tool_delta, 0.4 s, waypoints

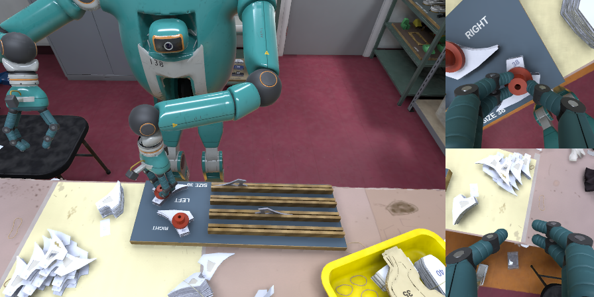R -496 527 499, -2 84 -54, -97 -14 -18, 33, tips 0 -26 145, 12 25 146, -12 25 147. L -183 654 446, -2 100 -8, -77 4 63, 14, tips 0 16 144, 12 -16 146, -12 -16 146. Base. Camera 716, -1 74 67, 100 1 0

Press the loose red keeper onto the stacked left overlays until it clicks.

R499500501500500500501t500500500i500500500m500500500 L500500501500500500514t500509500i500492500m500491500 B500500500
